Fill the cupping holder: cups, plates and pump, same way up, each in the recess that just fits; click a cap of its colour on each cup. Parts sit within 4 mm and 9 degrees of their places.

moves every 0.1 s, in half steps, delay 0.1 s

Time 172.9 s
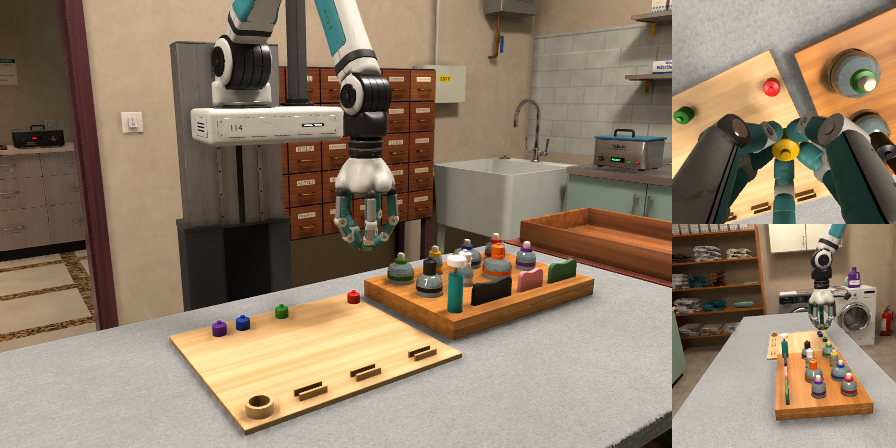C513 R515563488499600499571500429019t500485647i516495646m511515646r489515647l484495646e479416533

R584498563
R583500562
R583500562
R581502560
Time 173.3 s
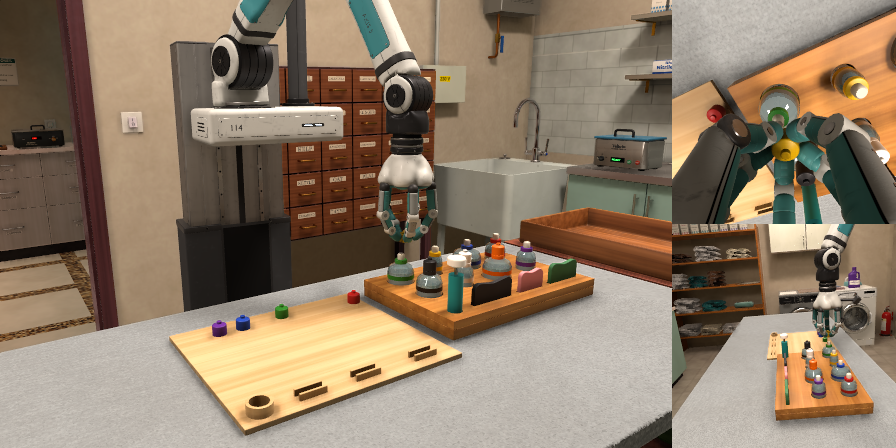C513 R532563500499600499571500429019t500485647i516495646m511515646r489515647l484495646e489417541

R566508550
R548512537
R524508519
R506502506501500499500i488504493m492491493
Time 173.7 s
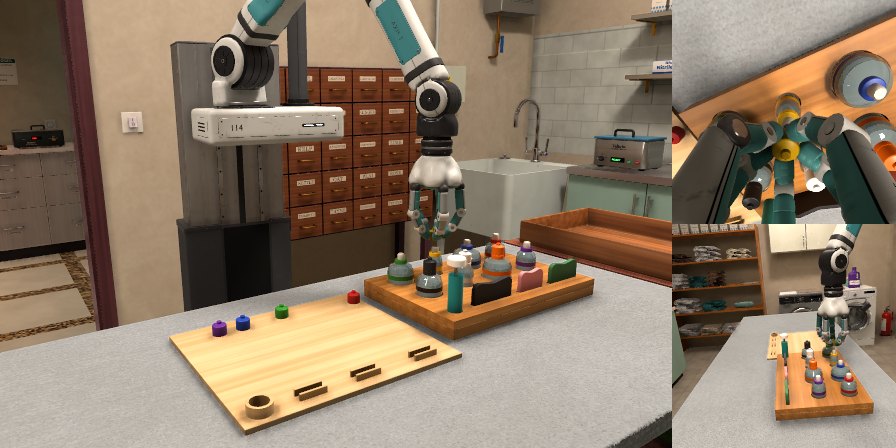C513 R547565511499600499571500429019t500485647i516495646m511515646r489515647l484495646e498420546

hold
hold
hold
R496508501
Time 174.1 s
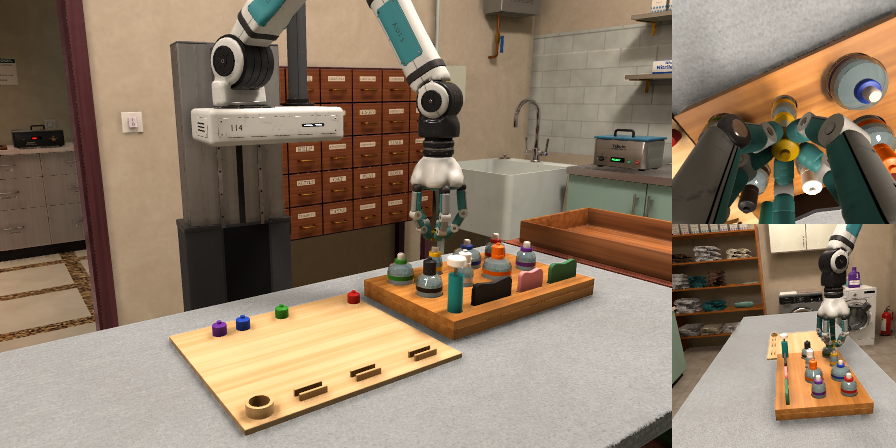C513 R548566512500600500571500429019t500485647i516495646m510515646r489515647l484495646e498421546

R494518500503500500500
R494520500
R497516500
R496516501m493491495l511505494
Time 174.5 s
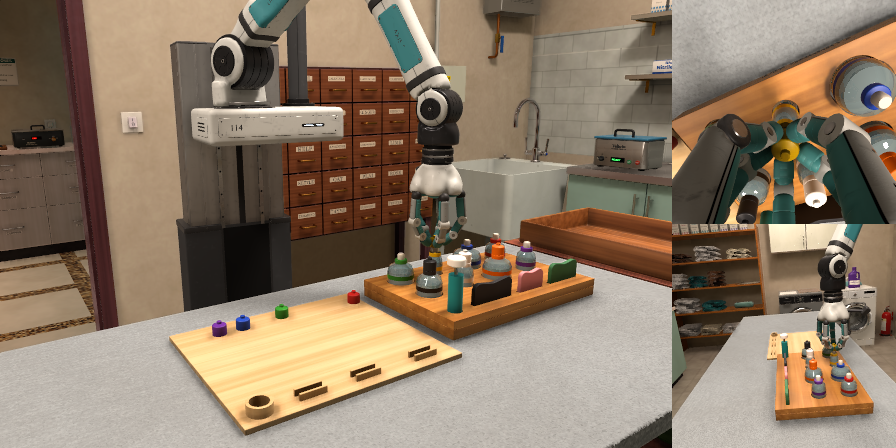C513 R548569512499600501571501429019t500485647i516495646m510515645r489515647l484495646e499423545

R496518501
R497522500
R499526501r509490494
R496526501m494490495r508489494l512504494
